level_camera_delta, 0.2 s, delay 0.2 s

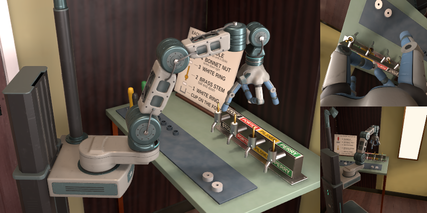R 307 750 1437, 0 100 0, -24 0 97, 11, tips 0 -15 126, 99 0 155, 0 16 127, -98 0 156. Base. Camera 1011, -1 46 89, 100 2 0

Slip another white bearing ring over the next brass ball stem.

R519559505500498500489t500502498i500500500m500496497r500500500 B500500500
